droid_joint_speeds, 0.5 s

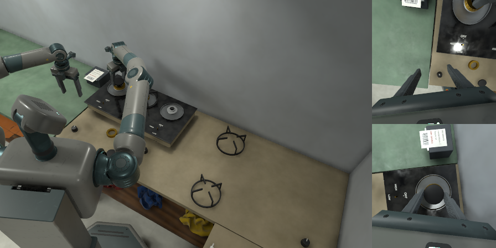R joints 100 2 -119 41 -57 66 163, 835 -9 1016, 16 18 -97, 77 -64 0, 65. L joints 100 35 -97 91 -82 89 -135, 660 203 1053, 0 0 -100, -18 -98 0, 87. Torso joints 739. Base. Camera -449 -463 2116, 66 2 -75, 7 -100 4

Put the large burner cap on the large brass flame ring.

[0.00, -0.01, 0.00, -0.02, 0.00, 0.01, -0.01, 0.57, 0.00, 0.00, 0.00, 0.00, 0.00, 0.00, 0.00, 0.32, 0.000, 0.000, 0.000, 0.000]
